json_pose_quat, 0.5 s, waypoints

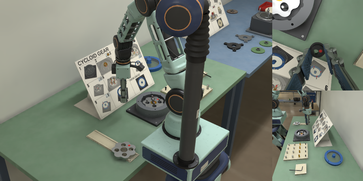R 409 -87 106, 1 0 -100, -64 77 0, 29. Base. Camera -553 954 1064, 54 -64 -55, -76 -65 0
{"arm": {"position": [0.409, -0.087, 0.106], "rotation": [0.004, -0.342, 0.940, -0.001], "gripper": 0.029}, "base": [0.000, 0.000, 0.000]}

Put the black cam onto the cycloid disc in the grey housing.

{"arm": {"position": [0.345, -0.203, 0.102], "rotation": [0.000, -0.038, 0.999, -0.003], "gripper": 0.021}}
